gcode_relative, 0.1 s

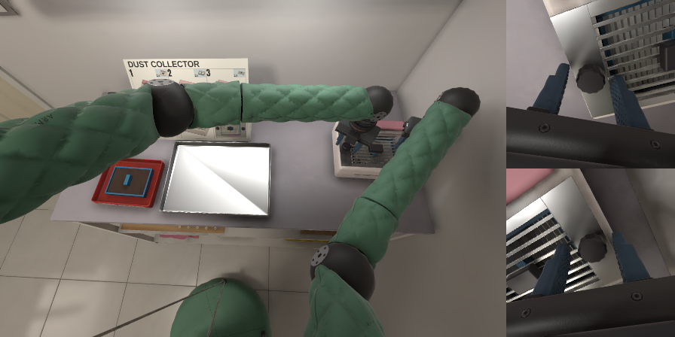R 940 -308 96, 0 0 -100, 13 -99 0, 48. L 859 -131 96, 0 0 -100, -10 -99 0, 48. Base. Camera 383 -77 775, 34 25 -91, 49 -87 -6

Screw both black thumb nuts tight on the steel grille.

T1 G91 G1 X0.2 Y-0.2 Z6.6
T2 G91 G1 X0.4 Y0.0 Z6.9 A0.0 B0.0 C0.3 S47.7
